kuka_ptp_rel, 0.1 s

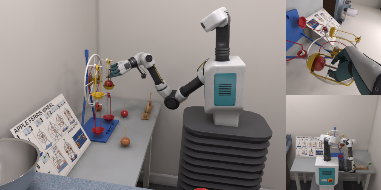R joints 42 17 116 53 -81 -84, 627 -191 302, 89 2 -45, 1 100 5, 9, tips 15 30 124, 15 64 125, 7 44 70, -10 41 64, -21 39 59. Torso joints 258. Base. Camera 194 1285 738, 14 -93 -34, -98 -17 4

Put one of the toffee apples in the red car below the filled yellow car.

PTP_REL {A1 -0.19, A2 0.16, A3 0.40, A4 0.08, A5 -0.03, A6 0.24}
GRIP(7.9)
SET_ring({ring_x 0.0, ring_y -1.1, ring_z 0.6})
